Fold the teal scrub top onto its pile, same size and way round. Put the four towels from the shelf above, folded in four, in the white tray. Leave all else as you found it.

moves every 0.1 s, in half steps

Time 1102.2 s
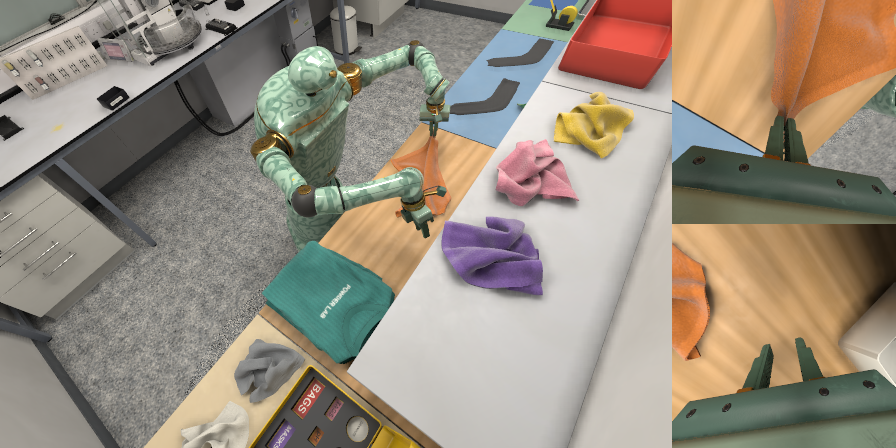C556 R540736393525595481536473411032e455685395 L572747521505600496405506530004e557700593

L546508565502524499500
L543508565503524498500
L541506562503522498500
L524504539502514499500
L509502516
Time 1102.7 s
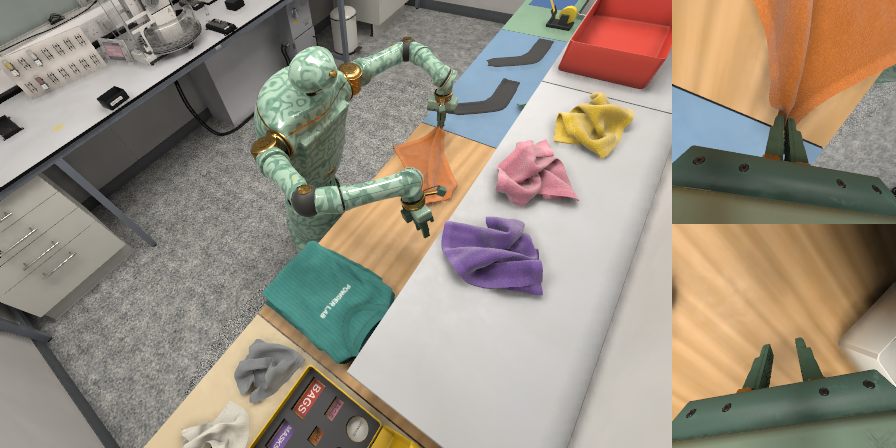C556 R540736393525595481536473411032e455685395 L581749535506600496411507545004e551701604

hold
L499498498
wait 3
L499500498
L498500497 B500502500
L494498495 B500504500
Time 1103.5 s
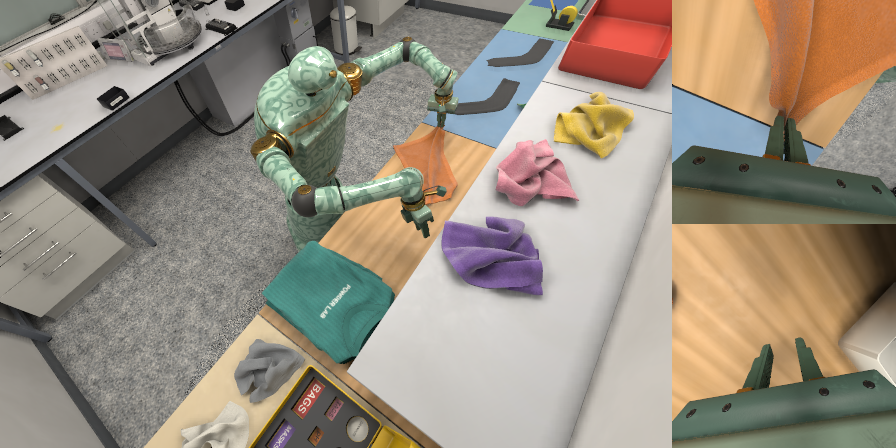C556 R540736393525595481536473411032e455685396 L581749535506600496411507545004e551701604

L492498493 B500505500
L491500492 B500506500
L489500488 B500507500
L488498487 B500509500
L488498484 B500510500
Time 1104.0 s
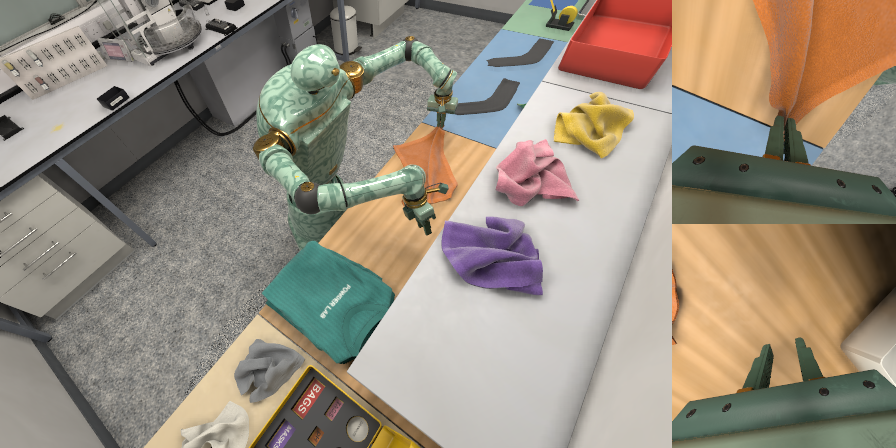C556 R542736396525595481536473411032e457685398 L581749535506600496411507545004e554701605

L487498482 B500511500
L486500481 B500512500
L483498480 B500513500
L482498479 B500514500
L479498476 B501515500
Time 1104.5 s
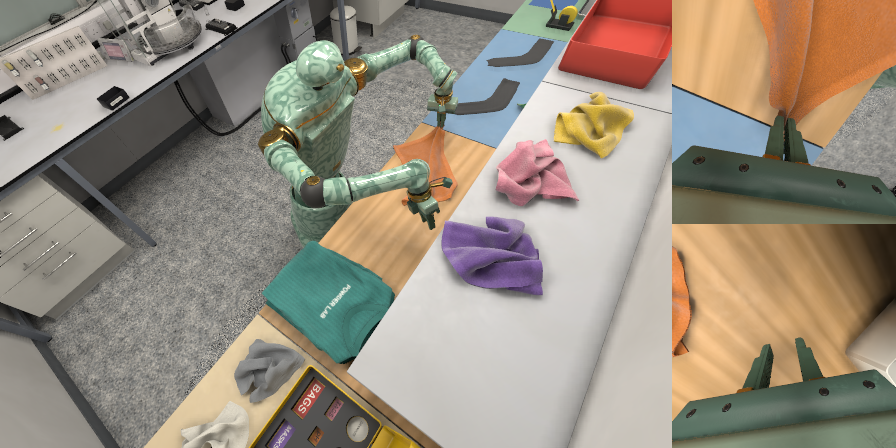C556 R547736401525595481536473411032e461685404 L581749535506600496411507545004e560701607

L479500476 B501516500
L481500474 B500516500
L480498473 B500517500
L477498472 B500517500
L478500474 B500517500
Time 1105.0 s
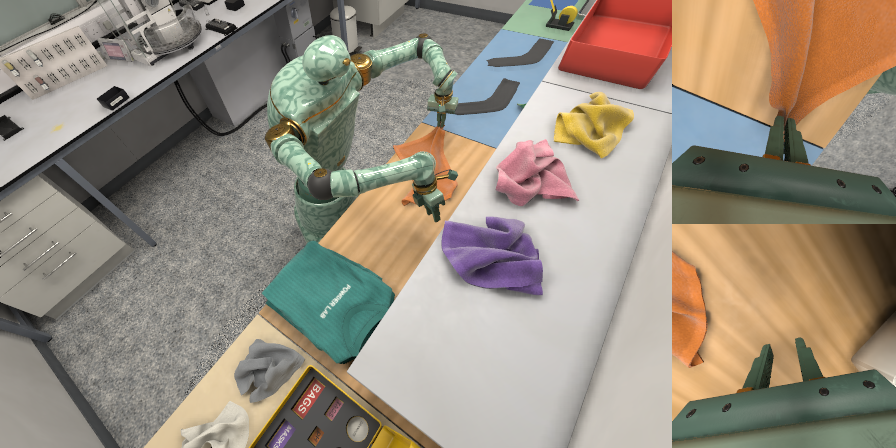C556 R552736408525595481536473411032e466685411 L581749534506600496411507545004e569701608

L478500474 B500517500
L478498474 B500517500
L478498474 B500517500
L480498473 B501517500
L480498473 B501517499
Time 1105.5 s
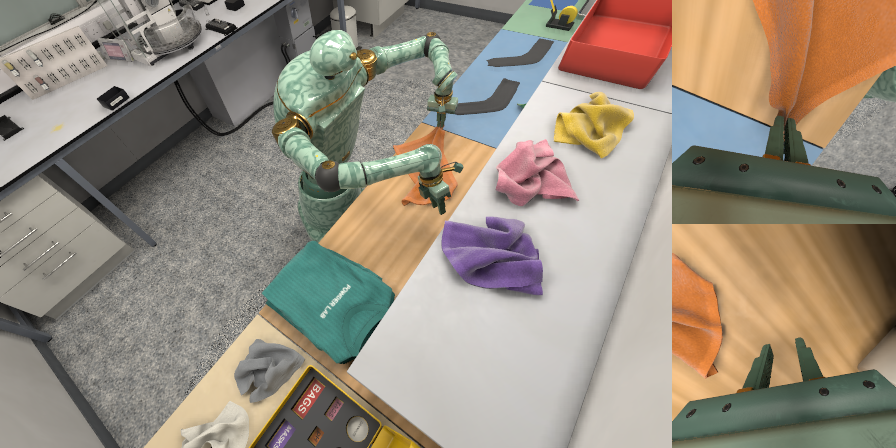C556 R557736415525595481536473411032e472685418 L581749535506600496411507545004e577701609

L480500473 B500516500
L479500476 B500516500
L479498478497502500500 B500515500
L482498479 B500514500
L484498479 B500513500
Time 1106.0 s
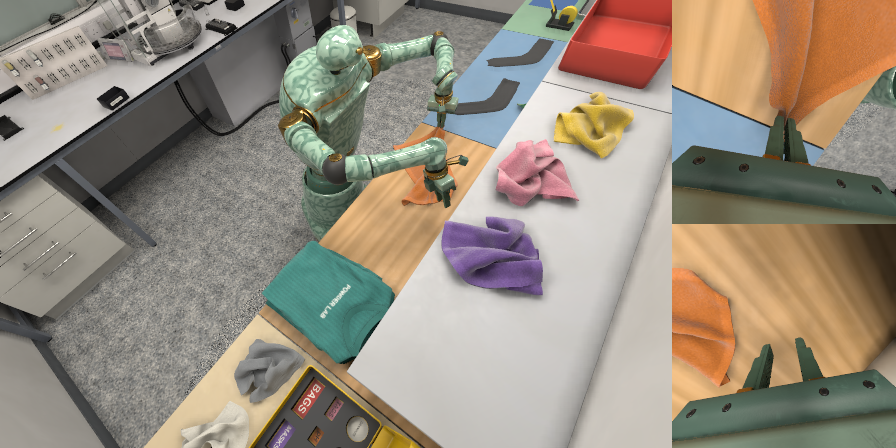C556 R562736421525595481536473411032e477685424 L581749534506600496411507545004e584701609

L483498480 B500512500
L485500484 B500511500
L486498485 B500510500
L489498486500500500500 B500509500
L490498487 B500508500
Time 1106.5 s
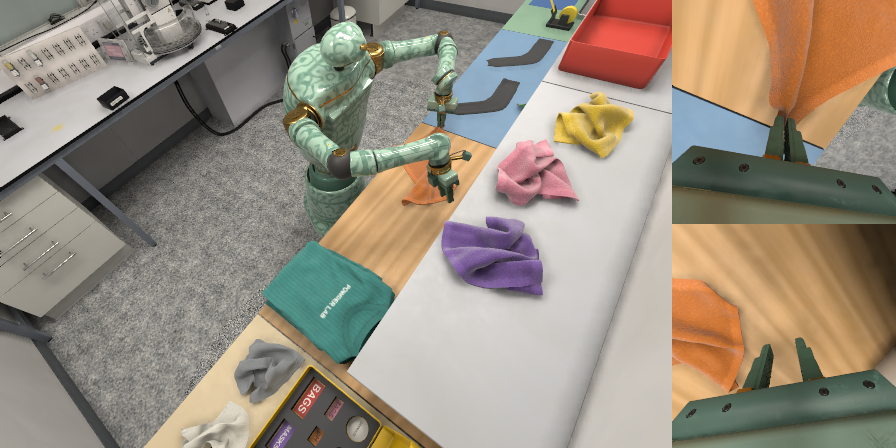C556 R565736426525595481536473411032e480685429 L581749534506600496411507545004e589701608

L491500492 B500506500
L492500493 B500505500
L494498495 B500504500
hold
hold
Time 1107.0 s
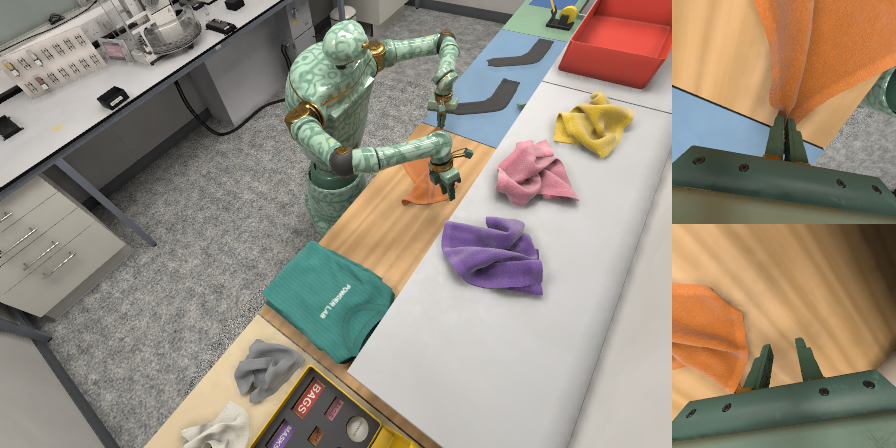C556 R567736429525595481536473411032e482685431 L581749535505600496411507545004e591701608

hold
hold
hold
R504506519499484506500
R509512536497470510500
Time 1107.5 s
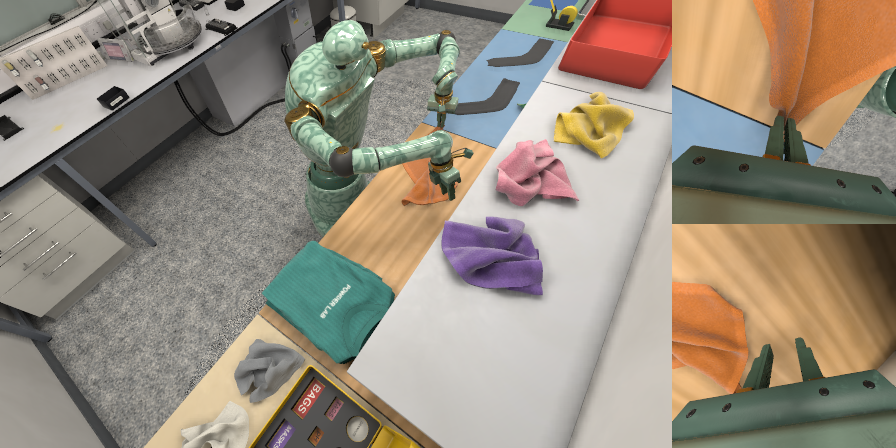C556 R567737430524595482540473412032e482685431 L581749535506600496411507545004e591701608

R512514543498464511500
R514514542498464511500
R512516543498464511500
R512516543498462511500
R512514543498462511500
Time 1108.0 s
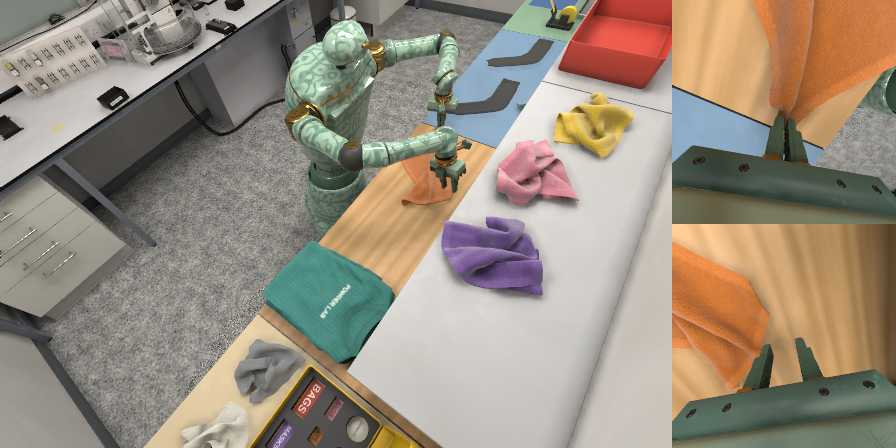C556 R571741440520597487566477429032e490686436 L581749535506600496411507545004e591701608

R512514543498464511500
R512514543498464511500
R511516542498464511500
R511520539500464510500
R511526539503462510500
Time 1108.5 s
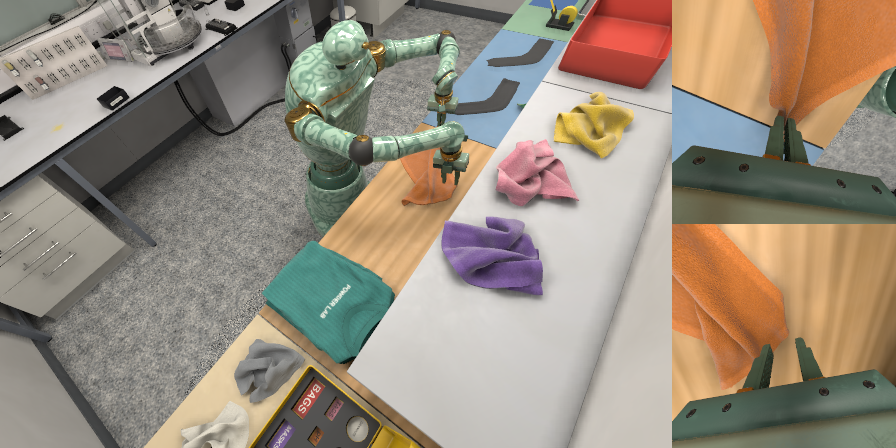C556 R575746452512599492590485459032e497687443 L581749535506600496411507545004e591701608

R511530539503462510500
R510530537504464509500
R510530537504464509500
R510530537504464509500
R510530537503462508500
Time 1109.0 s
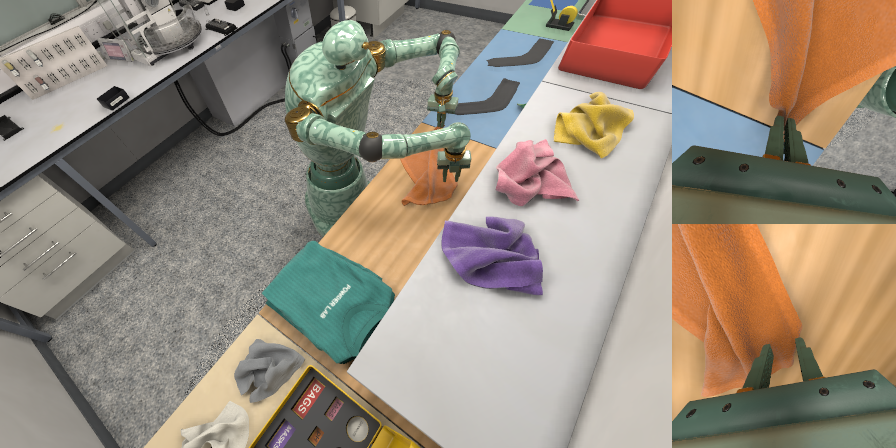C556 R578754462504600498600496491032e505691451 L581749535506600496411507545004e591701608

R509530536503464508500
R506530525502476506500
R504530512
R500530503500496500500
R498528501
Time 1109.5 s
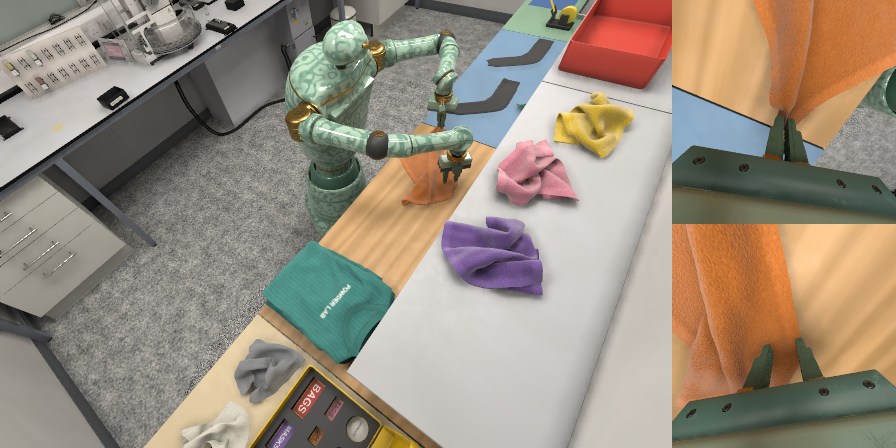C556 R580763467500600500600500510032e509697457 L581749535506600496411507545004e591701608

R498516501500500500500
R498506501
hold
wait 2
R498506501500500500490
R498506501500500500490
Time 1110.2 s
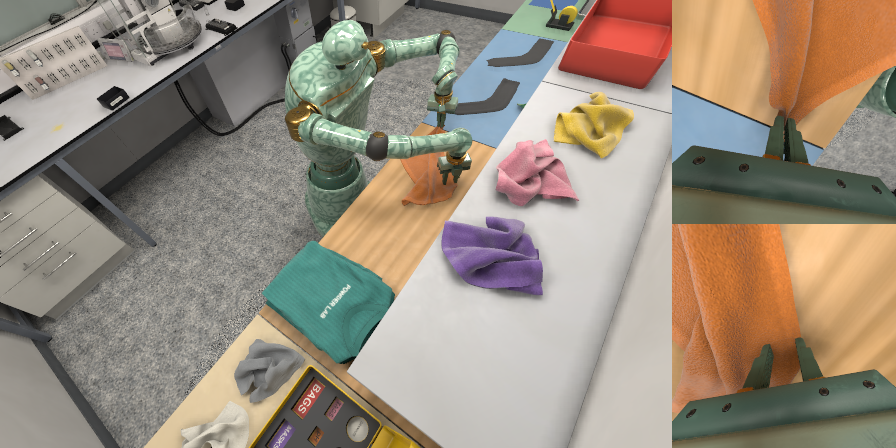C556 R580764467500600500600500510032e509698457 L581749535506600496411507545004e591701608

R498506501500500500490
R500506500500502500490
R500506500501502502490
R500506500501500502490
R497506500500500500493
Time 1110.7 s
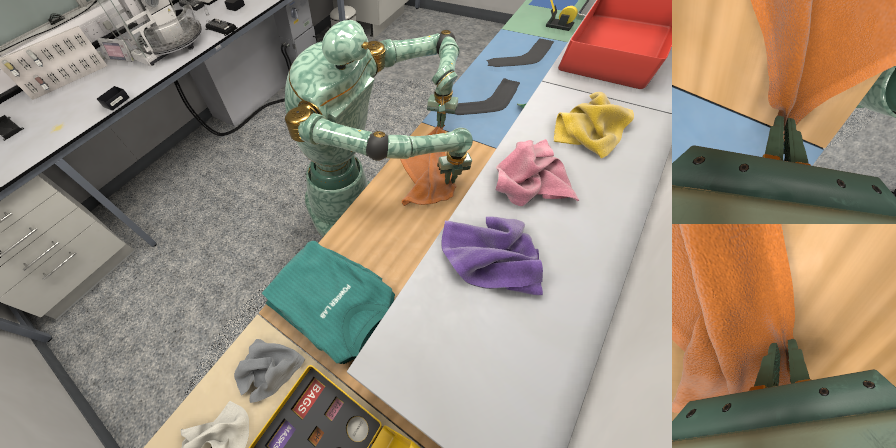C556 R580764467500600500600500510012e509698457 L581749535506600496411507545004e591701608

R497506500500500500494
hold
hold
hold
R498506501500500500490
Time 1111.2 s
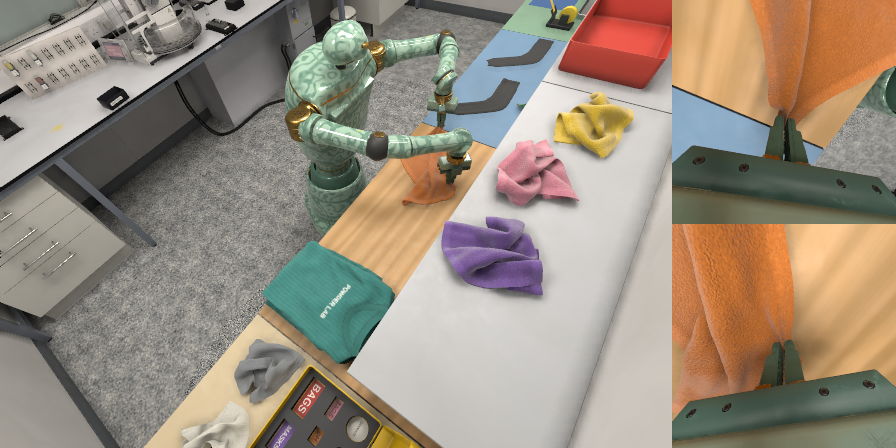C556 R580764467500600500600500510004e509698457 L581749535506600496411507545004e591701608

hold
hold
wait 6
R482476499498508497500 L494488499499492498500
R464446499495516494500 L488474497496484498500
R457424499496520491500 L484466495495482496500
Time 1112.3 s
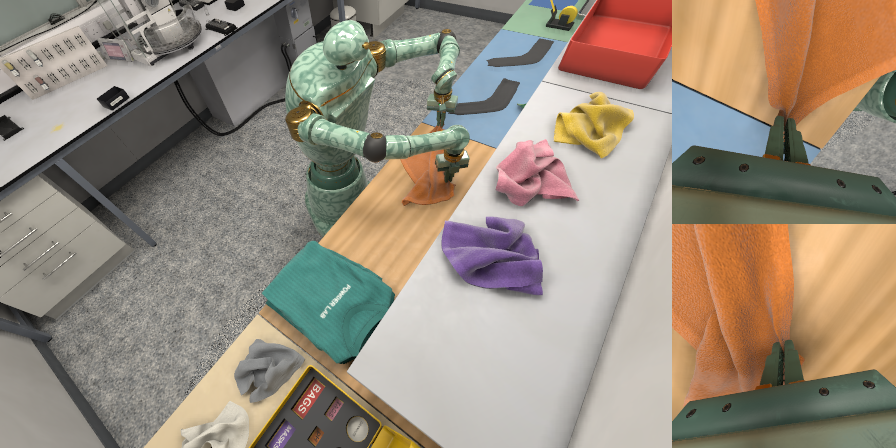C556 R577759467503600498600497505004e505693452 L580747534506600495409508540004e591699608

R454422502497520492500 L485464496496484495500
R447430502498520494500 L486462501498492497500
R440438503498522494500 L486458501498502497500
R435440503498524494500 L484454499498506497500
R434440505498524494500 L484452499499506496500
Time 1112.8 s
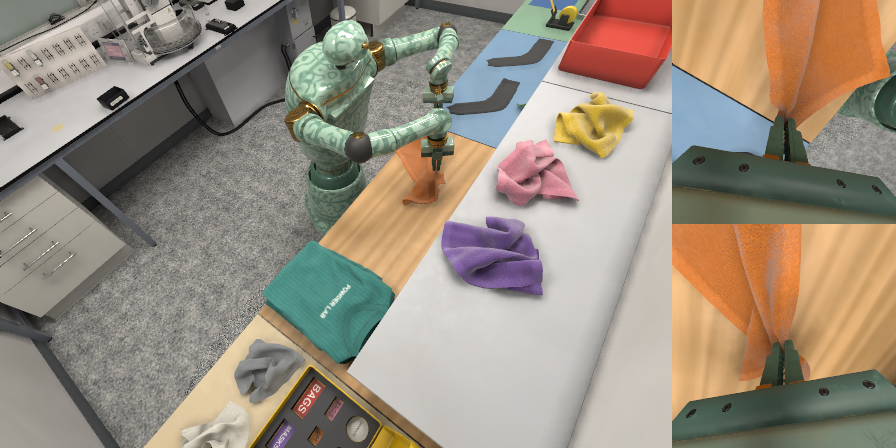C556 R563742468509599494599490487004e493681440 L576736534510599492407512535004e591692607

R435440503499524496500e449470468 L484452499499506496500
R435440503499522496500 L484454499499506496500
R435440503498522494500 L484454499498506497500
R434440505498524494500 L483452500498508497500
R436438508499522496500 L484450502498510494500
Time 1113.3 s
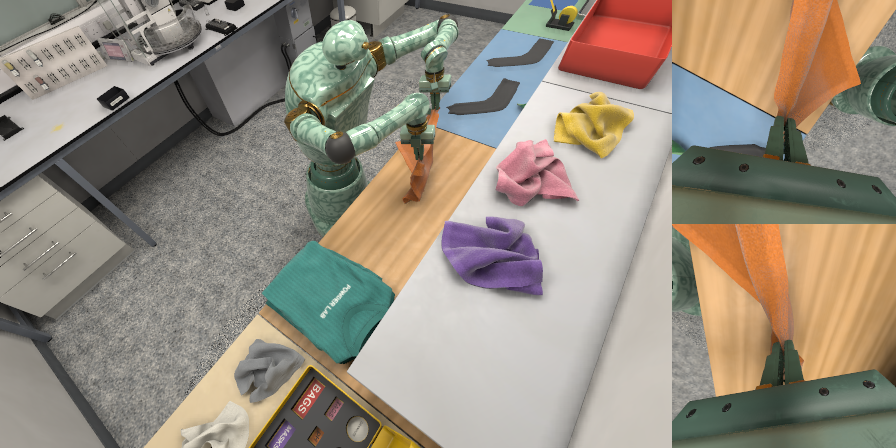C556 R546727469514599491593484468004e479673433 L572724534513599490410516540004e590683606

R438438514499520496500 L484446502500512493500
R440438517499520496500 L482444503500514493500
R442436519501522494500 L482442503499514496500
R442436519501522494500 L482442503499514496500
R442438519500520493500 L482442503501516494500
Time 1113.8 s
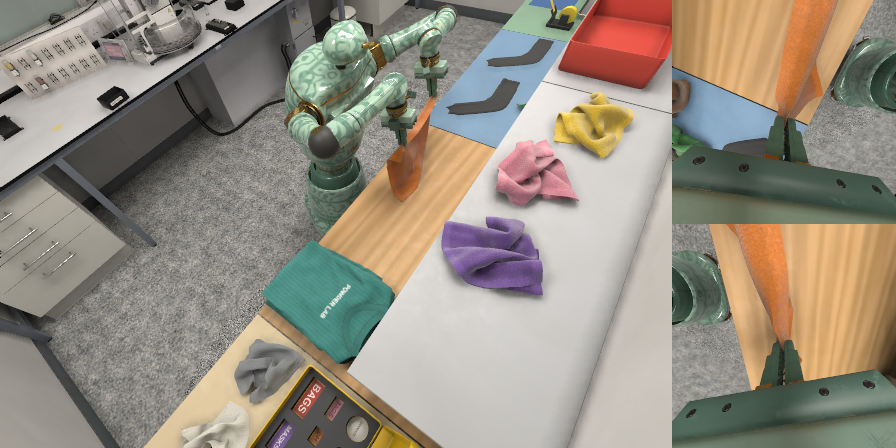C556 R531711473517598488585479451004e468664432 L567709534517598487416521551004e587674605

R440438520498520494500 L482442503500516493500
R444440519499518496500 L484446502500514493500
R465462513500512497500 L490464503
R486486505
L500500500500502500500
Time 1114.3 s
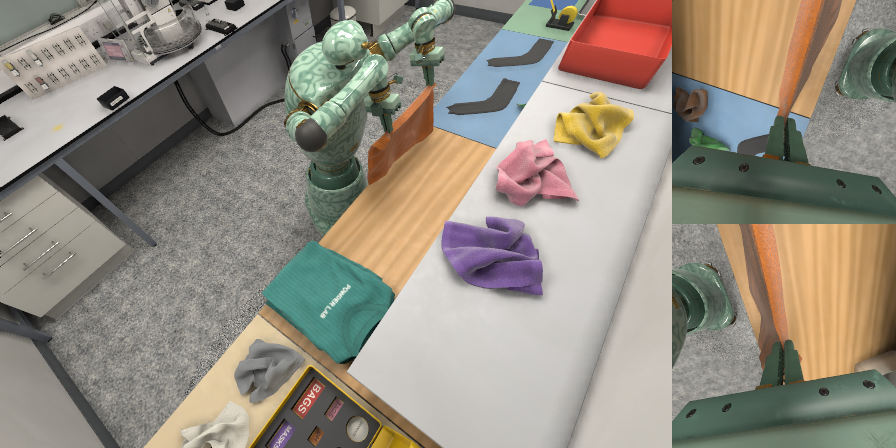C556 R520700477520597485578475442004e461658433 L564699535520597486422524558004e585666605

R500498500
hold
hold
hold
hold
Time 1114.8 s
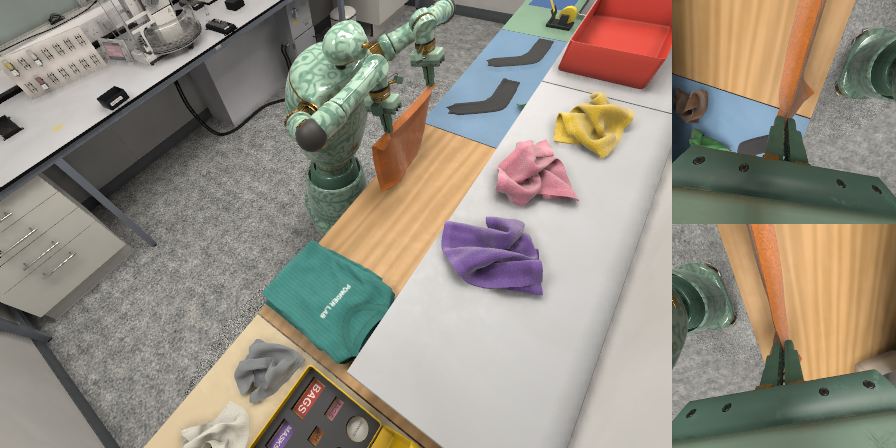C556 R520700477520597486578476442004e461658433 L564699535519597485423524558004e585667605

hold
hold
hold
hold
hold
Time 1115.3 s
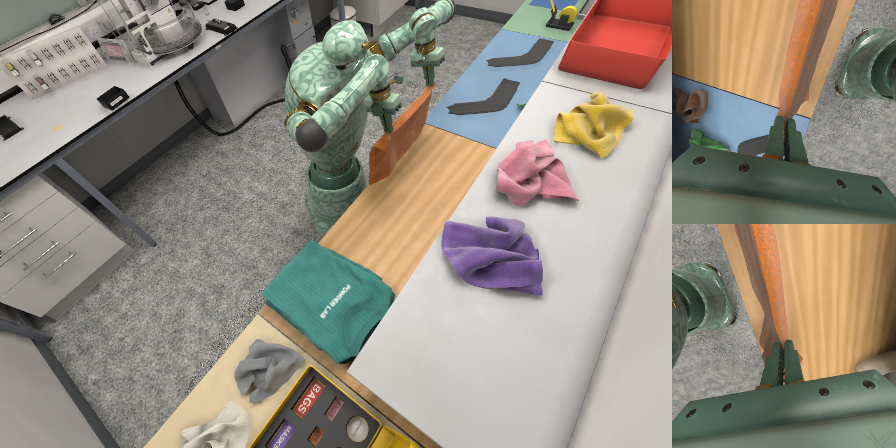C556 R520700477519597486578476442004e461658433 L564699535519597485423524558004e585667605

hold
hold
hold
hold
hold
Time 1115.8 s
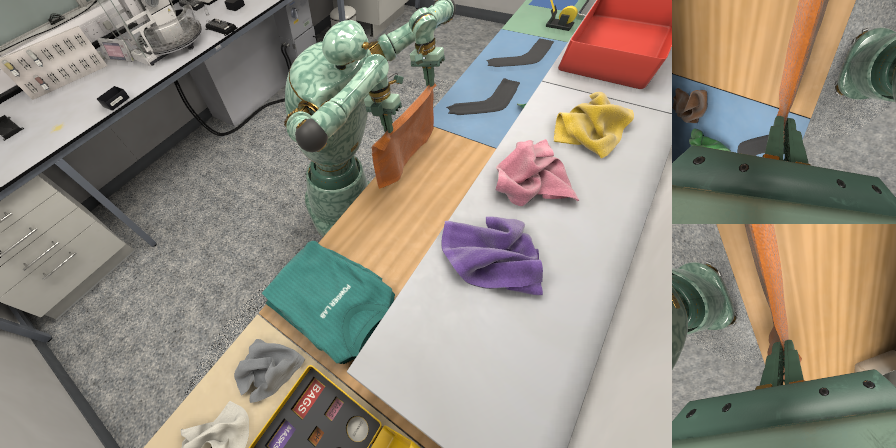C556 R520700477520597486578476442004e461658433 L564699535519597485423524558004e585667605

hold
hold
hold
hold
hold
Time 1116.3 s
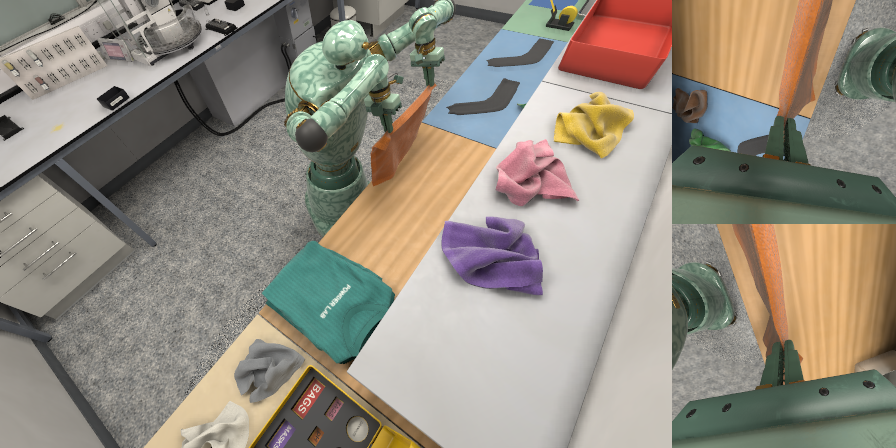C556 R520700477520597486578476442004e461658433 L564699535519597485423524558004e585667605

hold
hold
hold
hold
hold
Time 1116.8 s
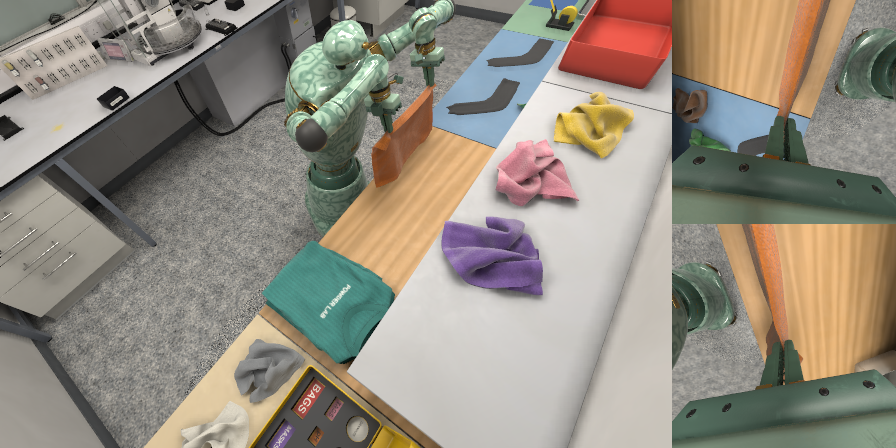C556 R520700477520597486578476442004e461658433 L564699535519597485423524558004e585667605

hold
hold
hold
hold
hold
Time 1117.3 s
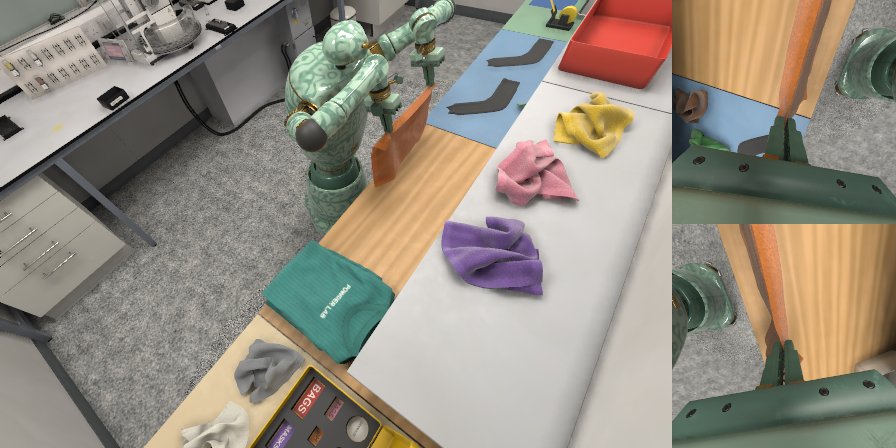C556 R520700477520597486578476442004e461658433 L564699535519597485423524558004e585667605

hold
hold
hold
hold
hold
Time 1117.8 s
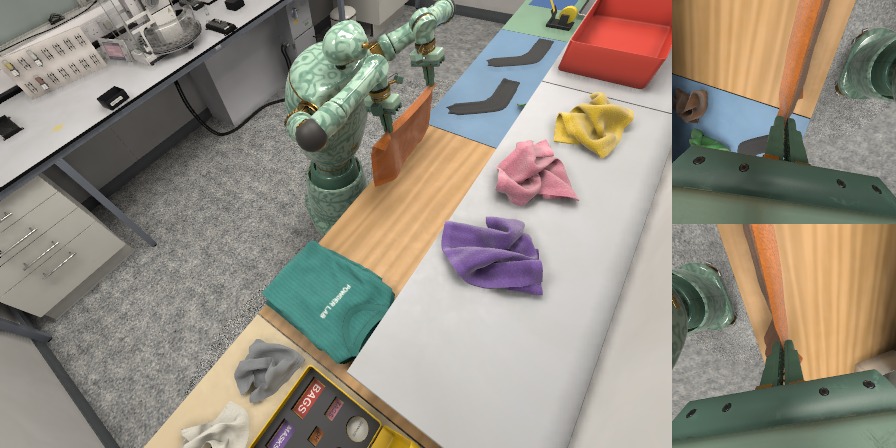C556 R520700477520597486578476442004e461658433 L564699535519597485423524558004e585667605

hold
hold
hold
hold
hold
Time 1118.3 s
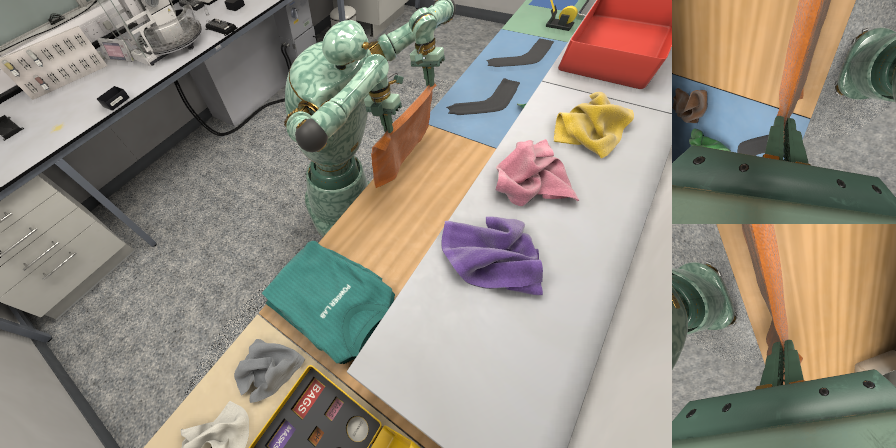C556 R520700477520597486578476442004e461658433 L564699535519597485423524558004e585667605

hold
hold
hold
hold
hold
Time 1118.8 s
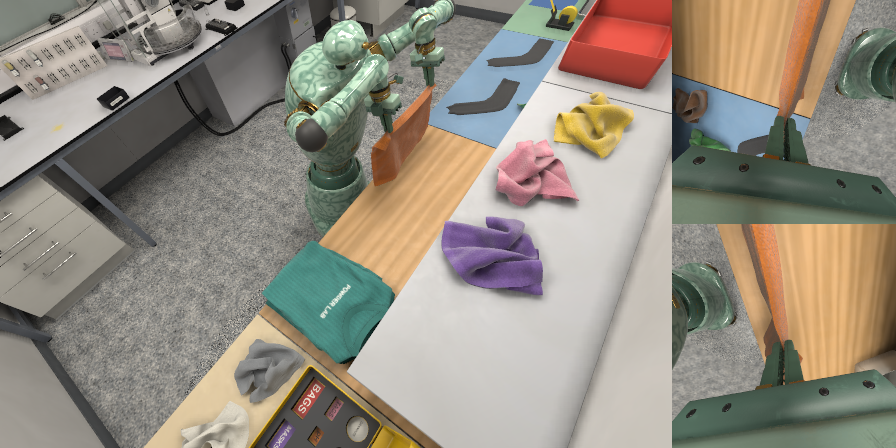C556 R520700477520597486578476442004e461658433 L564699535519597485423524558004e585667605

hold
hold
B499500500
B490500500
B475500500
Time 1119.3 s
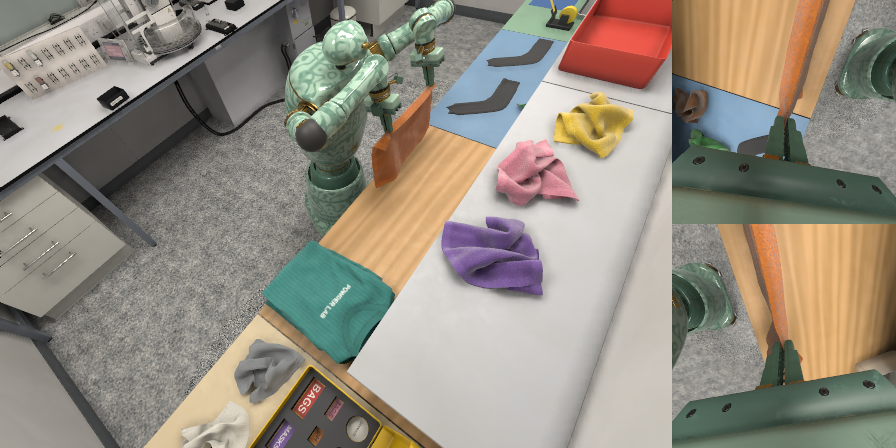C556 R520700477519597486578476442004e460658433 L564699535519597486423524559004e584667606

B461500500
B454501500
B456501500
B467500500
B484500500
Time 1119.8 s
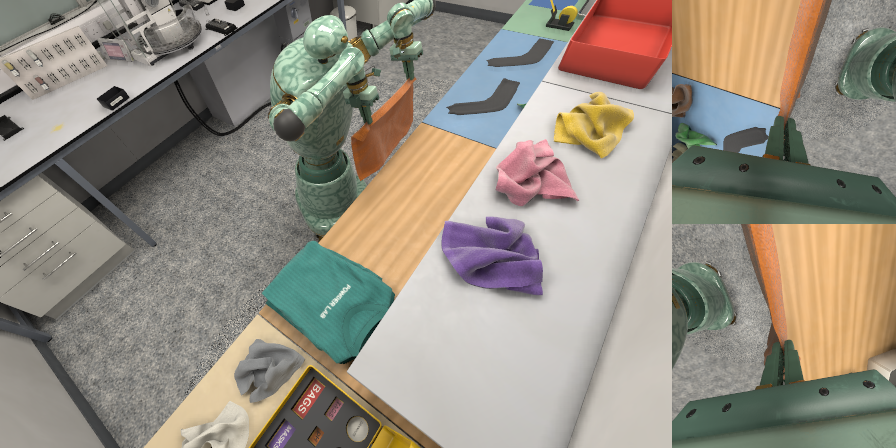C556 R502699491520597485578475442004e444658446 L546699549520597485423525558004e567667618

R504502495
hold
hold
L497496502
hold
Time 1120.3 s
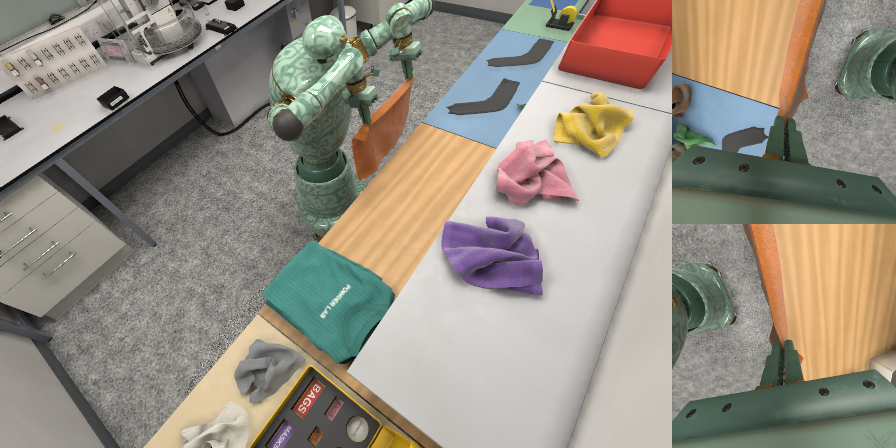C556 R502700491520597485578476442004e443658446 L546699549519597485423524558004e567667619

hold
hold
hold
hold
hold
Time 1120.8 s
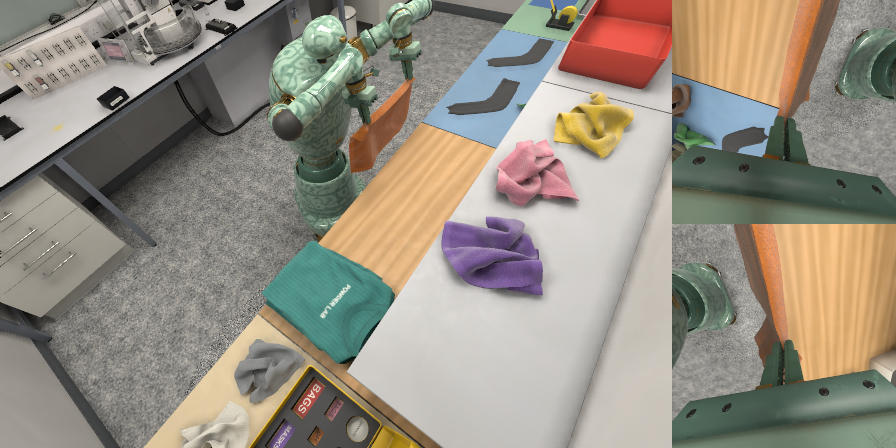C556 R502700491520597486578476442004e443658447 L546699549519597485423524558004e567667619

hold
hold
hold
hold
hold
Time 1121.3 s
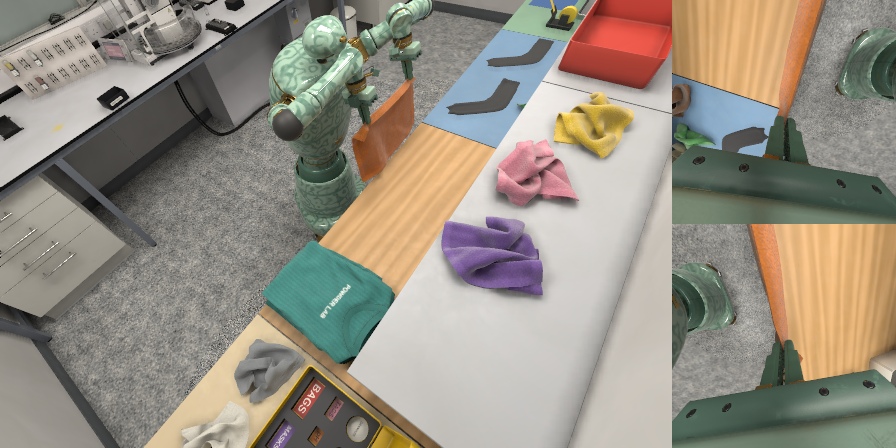C556 R502700491520597486578476442004e443658447 L546699549519597485423524558004e567667619

hold
R505526496 L505526496
R510554493 L510554493
R513568488 L513568490
R515564486 L516564488
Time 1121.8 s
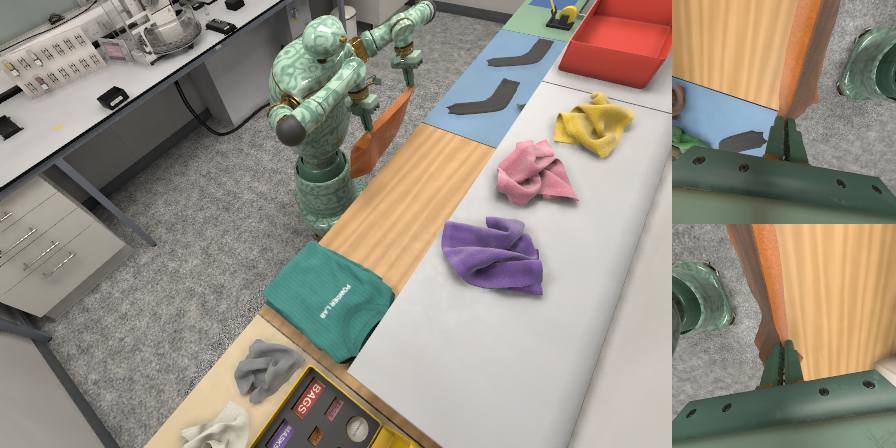C556 R504709489519597485578476442004e445663444 L548708547519597486423524559004e569673618

R524550479 L527550480
R540536470 L540538470
R550530463 L548532464
R550530463 L550530463
R548532464 L548532464500500500500
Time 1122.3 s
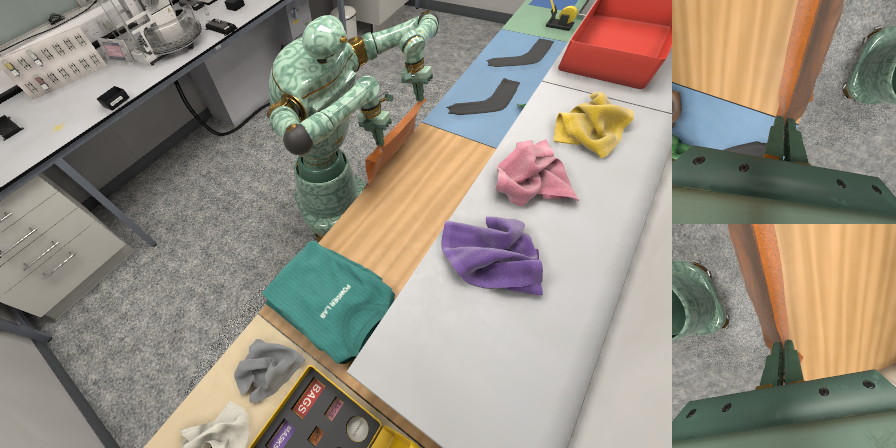C556 R515720481519597486578476442004e449670442 L559719539519597486422524559004e572683613

R545534467500502500500 L545534467
R545538467501502502500 L545538467500500500500
R543540468 L544540469501500502500e506544475
R543542468503500500500 L544542469
R543540468 L543542468501502502500
